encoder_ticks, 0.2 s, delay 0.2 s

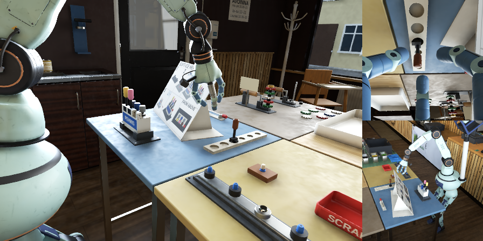R joints 24 16 110 23 28 -95, 486 -184 179, 36 -2 -93, 55 81 19, 40, tips 0 -28 147, 24 14 147, -24 14 147. Torso joints 256. Base. Camera -114 -675 378, 65 69 -33, 74 -67 4
2319,2230,3298,2307,2366,965,40,0,-28,147,24,14,147,-24,14,147,256,0,0,2048

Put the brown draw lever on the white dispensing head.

2287,2330,3146,2179,2382,1395,40,0,-27,146,25,15,147,-24,14,147,256,0,0,2048
